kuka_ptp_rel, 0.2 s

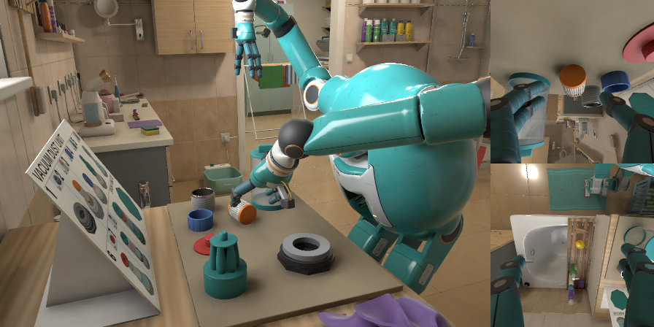R joints 37 134 23 107 -37 104 129, 319 -302 336, 0 0 -100, 0 100 0, 126, tips 0 -75 146, 12 74 147, -12 74 147. L joints 110 83 -89 113 -51 42 38, 488 112 87, 7 -68 -73, 100 6 4, 75, tips 0 47 146, 12 -45 147, -12 -46 147. Torso joints 401. Base. Camera 814 835 417, -37 -88 -30, -92 40 -3

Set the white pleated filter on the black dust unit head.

R: PTP_REL {A1 -0.21, A2 -0.07, A3 -0.09, A4 0.18, A5 -0.09, A6 -0.21, A7 -0.02}
L: PTP_REL {A1 0.67, A2 1.46, A3 -2.99, A4 2.15, A5 -0.42, A6 -4.81, A7 3.73}
L: GRIP(75.9)
SET_torso({t1 1.1})
